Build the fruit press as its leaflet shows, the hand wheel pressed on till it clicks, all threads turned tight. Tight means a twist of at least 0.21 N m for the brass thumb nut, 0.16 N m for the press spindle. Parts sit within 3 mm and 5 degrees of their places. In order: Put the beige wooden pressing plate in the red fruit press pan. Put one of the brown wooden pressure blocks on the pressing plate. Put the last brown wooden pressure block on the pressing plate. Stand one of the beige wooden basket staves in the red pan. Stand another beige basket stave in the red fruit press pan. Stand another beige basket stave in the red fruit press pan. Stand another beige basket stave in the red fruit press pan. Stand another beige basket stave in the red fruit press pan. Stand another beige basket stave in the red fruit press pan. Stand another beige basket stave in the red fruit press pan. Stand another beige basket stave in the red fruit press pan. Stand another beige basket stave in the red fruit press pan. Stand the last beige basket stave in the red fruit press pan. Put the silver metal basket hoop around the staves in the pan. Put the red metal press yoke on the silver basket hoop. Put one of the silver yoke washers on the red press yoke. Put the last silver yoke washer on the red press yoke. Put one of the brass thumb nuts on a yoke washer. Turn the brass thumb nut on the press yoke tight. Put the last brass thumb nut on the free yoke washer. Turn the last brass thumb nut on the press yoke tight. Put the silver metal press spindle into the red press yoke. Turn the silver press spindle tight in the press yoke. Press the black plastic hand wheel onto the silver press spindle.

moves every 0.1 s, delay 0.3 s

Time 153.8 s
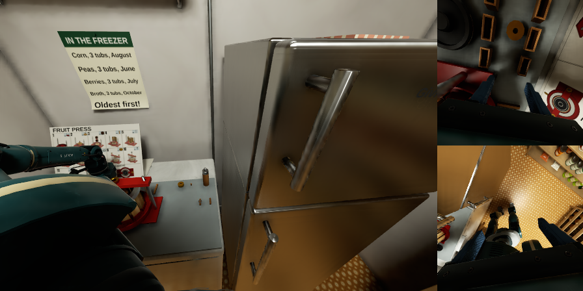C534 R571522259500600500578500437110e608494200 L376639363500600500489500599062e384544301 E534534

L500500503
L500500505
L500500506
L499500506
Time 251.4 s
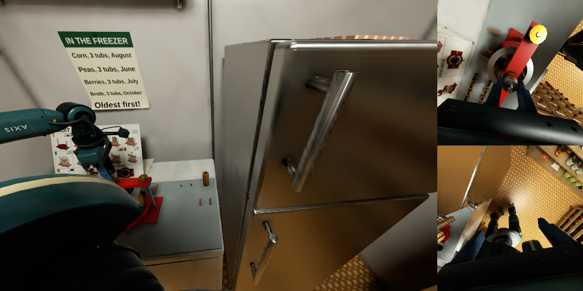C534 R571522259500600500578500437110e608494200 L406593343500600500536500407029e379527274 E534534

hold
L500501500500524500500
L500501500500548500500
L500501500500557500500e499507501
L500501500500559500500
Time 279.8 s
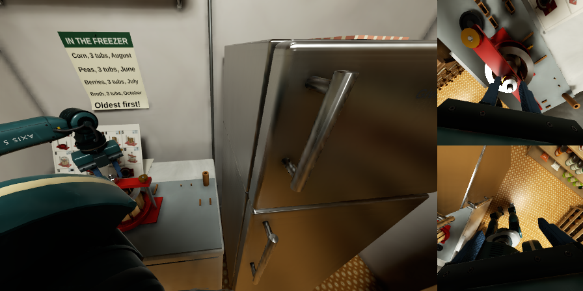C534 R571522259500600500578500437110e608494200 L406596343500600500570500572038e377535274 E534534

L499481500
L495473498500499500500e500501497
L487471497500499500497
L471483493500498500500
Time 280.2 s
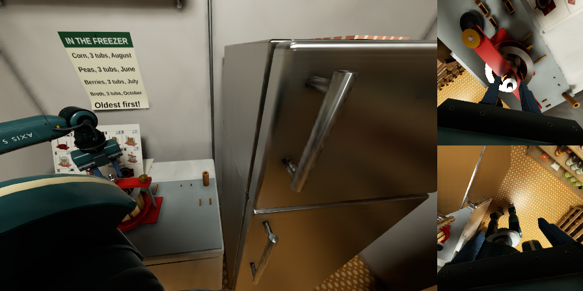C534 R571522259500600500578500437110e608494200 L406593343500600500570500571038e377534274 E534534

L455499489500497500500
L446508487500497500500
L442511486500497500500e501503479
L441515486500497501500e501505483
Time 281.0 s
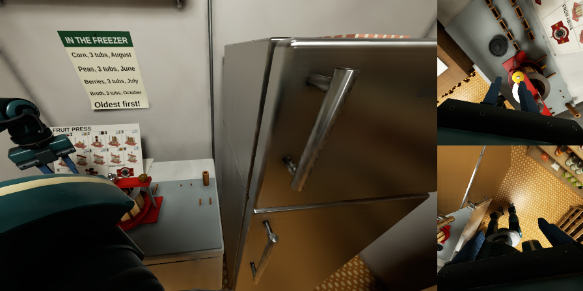C534 R571521258500600500578500437110e608493200 L371589334500600500565500576035e377535259 E534534

L494560499e498519507
Re500501500 L499561500e499519510
L501556501500500500500e500519510
L501541501
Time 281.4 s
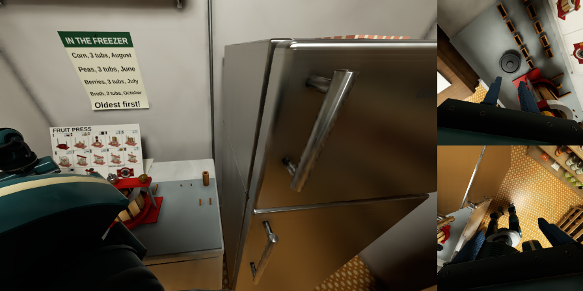C534 R571522259500600500578500437110e608494200 L359612331500600500562500578035e377544260 E534534

L500526500
L500512499
hold
hold
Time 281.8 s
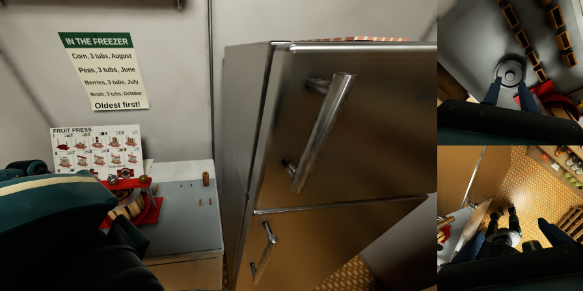C534 R571523259500600500578500437110e608494200 L359634331500600499563500578035e377550265 E534534

hold
L500506500
L500511500
L501513500
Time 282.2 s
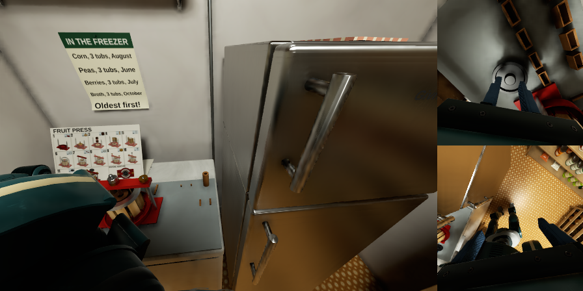C534 R571523259500600500578500437110e608494200 L359635331500600500563500578035e377550265 E534534

L501512500
L500507500
L500502500500500500465
hold
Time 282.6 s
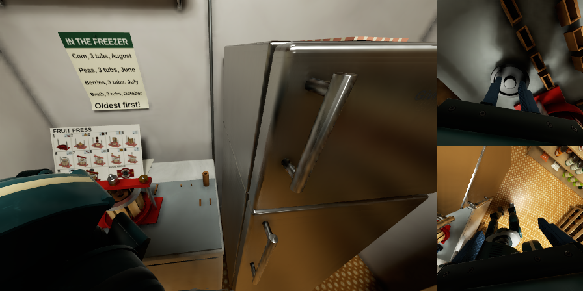C534 R571523259500600500578500437110e608494200 L359640331500600499563500578035e377552266 E534534

hold
hold
L500498500
L500489500e500499494
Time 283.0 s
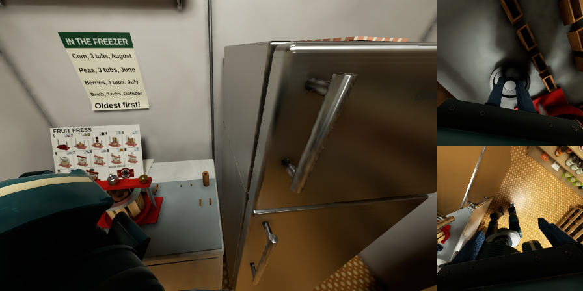C534 R571523259500600500578500437110e608494200 L359641331500600499563500578025e377552267 E534534

L500478500
L500460499
Re500500500 L500445500e500480487
Re500500499 L500438500e501481487
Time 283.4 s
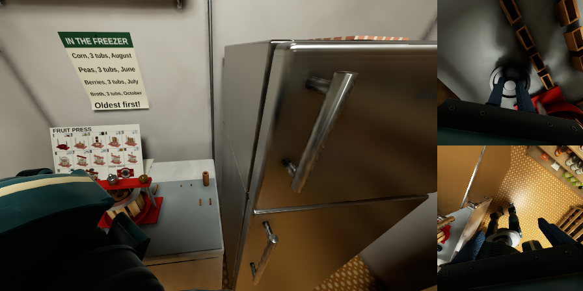C534 R571522259500600500578500437110e608494200 L359635331500600500563500578025e377550265 E534534

L501436500e501482491
L504436501e501481495
L511439503e502480496
L526446506e502482500
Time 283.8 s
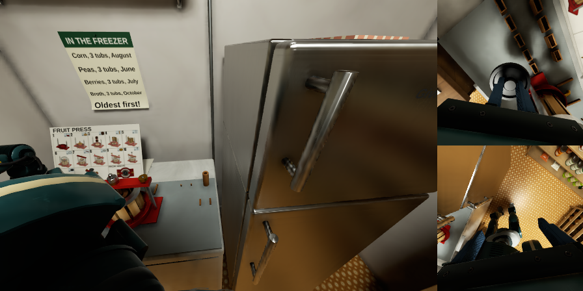C534 R571522259500600500578500437110e608494200 L359609331500600500563500578025e377542259 E534534

L541456510e501488505
L552468513e500492511
L558478514e499495515
L560482514
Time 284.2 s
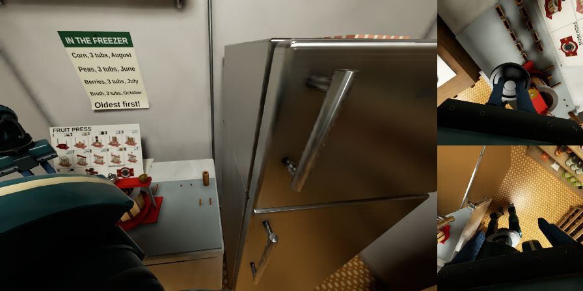C534 R571522259500600500578500437110e608494200 L370585334500600500562500578025e378534260 E534534

L559485514
L548494512
L535504508500501499500
L519513504
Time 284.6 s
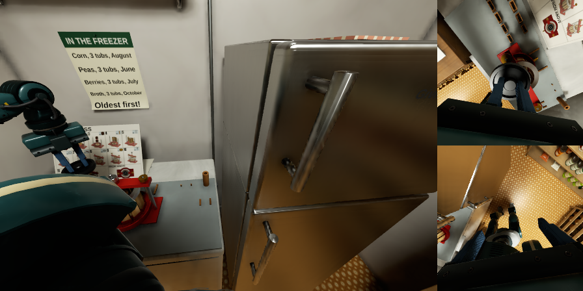C534 R571522259500600500578500437110e608494200 L396577340500600500562500578025e378532269 E534534

L507518502
L501513501
hold
hold
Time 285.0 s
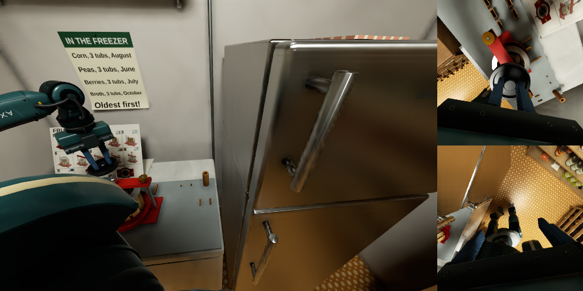C534 R571522259500600500578500437110e608494200 L406581343500600500563500578025e378532274 E534534

hold
L501503500
L501506501
L501507501
L500507500
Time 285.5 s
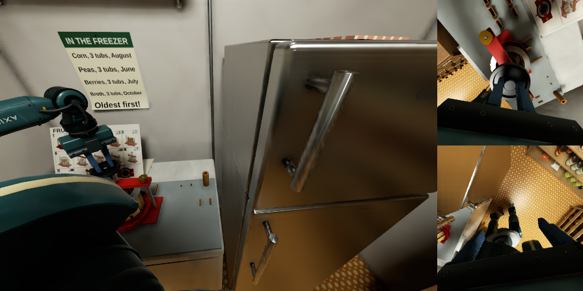C534 R571522259500600500578500437110e608494200 L406582343500600500563500578025e378532273 E534534

L500507500e500503501
L500507500e500503501
L500506500e500502501
L500505500
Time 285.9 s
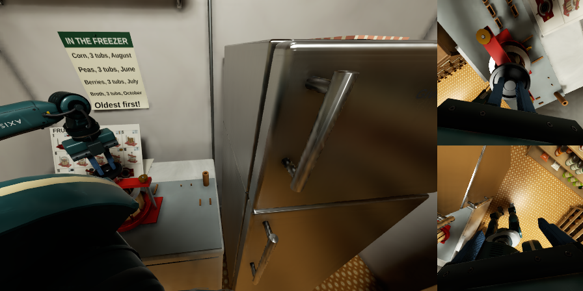C534 R571522259500600500578500437110e608494200 L406586343500600500563500578025e378532274 E534534

L500503500
hold
hold
L500505500
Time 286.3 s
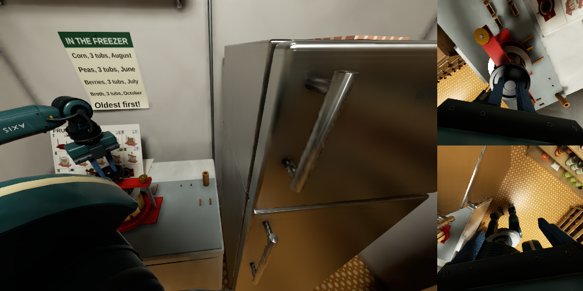C534 R571522259500600500578500437110e608494200 L406588343500600500563500578025e378533274 E534534

L500508500
L500512500
L500516500
L500518500
L500520500
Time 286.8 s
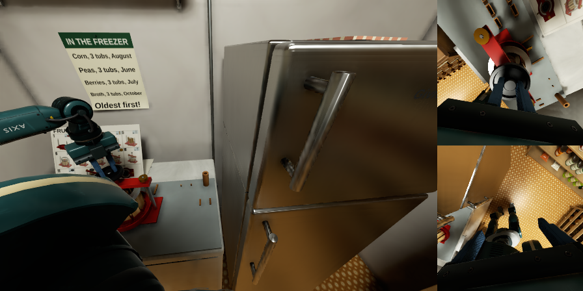C534 R571522259500600500578500437110e608494200 L406588343500600500563500578025e377533274 E534534

hold
L500519500
hold
hold
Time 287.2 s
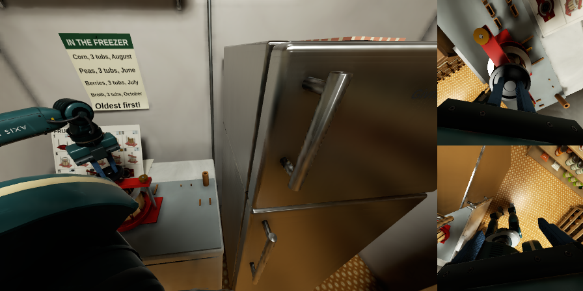C534 R571522259500600500578500437110e608494201 L405589344499600501563500578025e377533275 E534534

L500514500
L500509500
L500504500
L500500500
L500498500
L500497500
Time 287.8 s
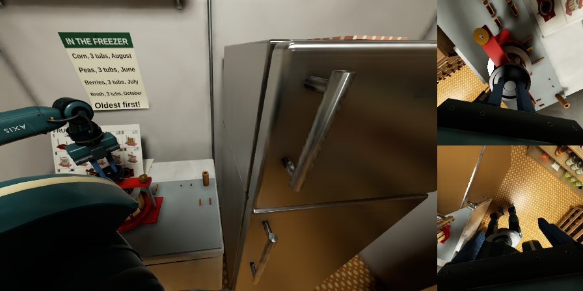C534 R571522259500600500578500437110e608494200 L406589343500600500563500578025e378532274 E534534

hold
hold
L500498500
L500499500
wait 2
L500500500499500500511
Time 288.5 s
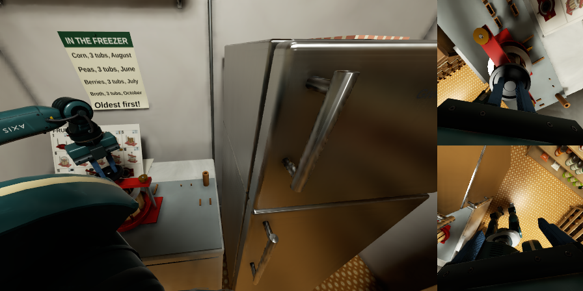C534 R571522259500600500578500437110e608494200 L406589343500600500563500578025e378532274 E534534

hold
hold
hold
L500496500
L500488500
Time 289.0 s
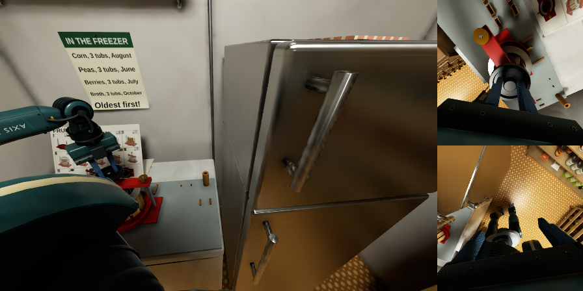C534 R571522259500600500578500437110e608494200 L406589343500600500563500578036e378532274 E534534

L496479503e500502502
L488472508e500503505
L476472516500500500540
L464477524500499500540
